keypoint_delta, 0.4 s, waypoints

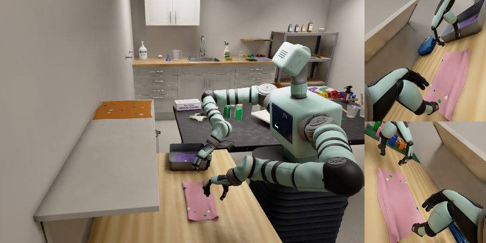R 92 630 960, -11 99 -7, -82 -13 -56, 40, tips 13 13 104, 17 66 105, 3 66 105. L 129 630 777, -13 99 5, 92 13 -36, 40, tips 13 -13 104, 18 -65 106, 3 -66 105. Base. Camera 1504, 0 38 92, 100 0 0

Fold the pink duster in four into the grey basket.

R448509455499499524531504482t500500500i500500500m500500500 L483509537499498482532505518t500501500i500500500m500500500
